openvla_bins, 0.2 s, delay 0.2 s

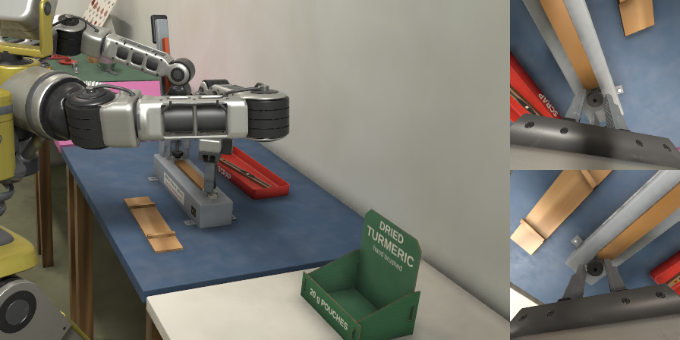R -102 30 1488, -8 93 35, 7 -34 94, 34. L -197 -45 1676, -8 94 35, -98 -13 13, 34. Base. Camera 640, 8 -94 -35

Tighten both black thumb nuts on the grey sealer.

128 129 128 135 47 98 79 128 128 128 135 47 98 78 128 128 128
